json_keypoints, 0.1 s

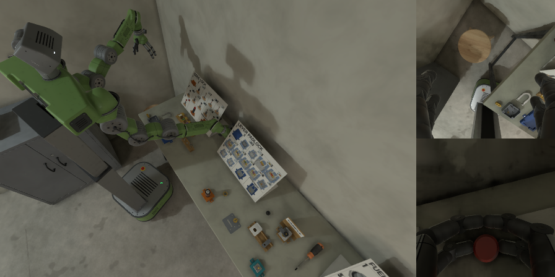R 651 -550 14, 53 -36 -77, -56 -83 0, 0, tips 18 -8 131, 18 4 131, -18 22 130, -18 -22 130. L 671 279 353, 0 1 -100, 31 -95 0, 126, tips 18 74 147, 18 -74 147, -18 -74 147, -18 74 147. Base. Camera -105 -870 1213, 43 32 -84, 59 -81 -1
{"right": {"points": [587.2, -506.7, 106.0, 656.4, -541.7, 14.0, 645.2, -558.3, 14.0], "thumb": [18.4, -8.3, 130.7], "index": [18.4, 4.1, 130.6], "middle": [-18.4, 22.3, 130.5], "ring": [-18.4, -22.2, 130.4]}, "left": {"points": [670.5, 277.9, 473.2, 693.5, 209.1, 352.9, 648.8, 348.2, 353.4], "thumb": [18.4, 74.0, 146.6], "index": [18.4, -74.1, 146.5], "middle": [-18.4, -74.1, 146.5], "ring": [-18.4, 74.1, 146.5]}, "base": [0.0, 0.0, 0.000]}

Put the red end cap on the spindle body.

{"right": {"points": [584.7, -504.8, 111.3, 655.0, -538.9, 19.6, 643.9, -555.6, 19.5], "thumb": [18.4, -7.3, 129.6], "index": [18.4, 0.4, 128.7], "middle": [-18.4, 20.1, 129.8], "ring": [-18.4, -19.9, 129.7]}, "left": {"points": [670.5, 278.0, 473.2, 693.4, 209.0, 353.0, 648.8, 348.1, 353.4]}, "base": [-0.1, -0.1, 0.000]}
